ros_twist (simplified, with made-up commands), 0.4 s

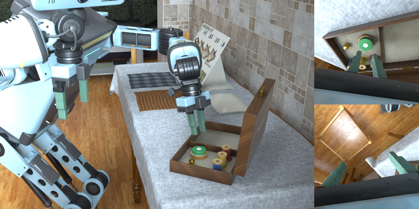R 303 -376 280, 0 0 -100, 0 100 0, 110. L 583 -67 102, 22 -14 -96, 57 82 1, 27. Base. Camera 772 -1212 658, -26 89 -37, 96 28 -1

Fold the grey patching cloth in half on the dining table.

right_twist: {linear: {x: 0.000, y: 0.000, z: 0.000}, angular: {x: 0.00, y: 0.00, z: 0.00}}
right_gripper: {position: 0.110}
left_twist: {linear: {x: 0.000, y: 0.000, z: 0.001}, angular: {x: 0.00, y: 0.00, z: 0.00}}
left_gripper: {position: 0.027}
cmd_vel: {linear: {x: -0.015, y: 0.115}, angular: {z: 0.181}}
